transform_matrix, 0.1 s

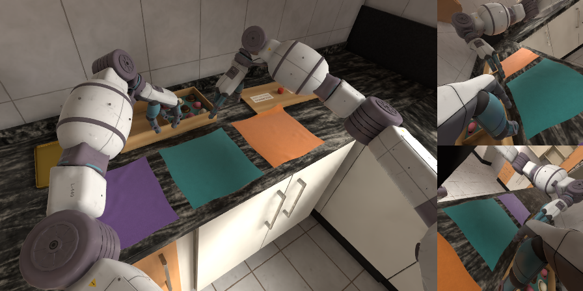R 917 -93 119, 18 -1 -98, -30 95 -6, 85, tips 21 -14 152, 22 129 153, 9 54 93. L 902 145 115, 0 0 -100, -6 100 0, 20, tips 21 -30 153, 23 -86 155, 9 -54 93. Base. Camera 266 327 662, 61 -38 -70, -47 -88 7
right matrix: -0.938 -0.297 0.177 0.917 -0.302 0.953 -0.005 -0.093 -0.167 -0.058 -0.984 0.119; gripper: 0.085; thumb: 0.021 -0.014 0.152; index: 0.022 0.129 0.153; middle: 0.009 0.054 0.093
left matrix: -0.998 -0.062 0.004 0.902 -0.062 0.998 0.000 0.145 -0.004 -0.001 -1.000 0.115; gripper: 0.020; thumb: 0.021 -0.030 0.153; index: 0.023 -0.086 0.155; middle: 0.009 -0.054 0.093
base: 0.000 0.000 0.000

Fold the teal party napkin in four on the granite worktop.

right matrix: -0.972 -0.208 0.108 0.915 -0.210 0.978 -0.006 -0.087 -0.105 -0.028 -0.994 0.122
left matrix: -0.998 -0.062 0.004 0.902 -0.062 0.998 -0.001 0.145 -0.004 -0.001 -1.000 0.116; index: 0.022 -0.086 0.154
